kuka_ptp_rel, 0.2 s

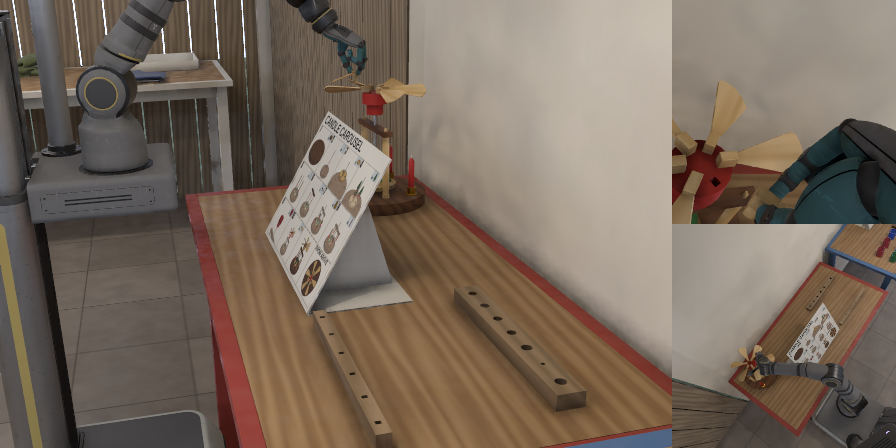R joints 11 28 38 82 -52 54 87, 601 112 328, 14 21 -97, 78 -63 -2, 0, tips 14 31 103, 14 49 104, 5 38 53. Torso joints 594. Base. Camera 145 -1620 594, 22 92 -34, 97 -24 -2

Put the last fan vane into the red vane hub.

PTP_REL {A1 -7.01, A2 7.92, A3 -3.28, A4 -10.92, A5 -3.58, A6 6.23, A7 4.08}
GRIP(0.0)
SET_thumb({thumb_x -1.4, thumb_y -0.4, thumb_z 0.2})
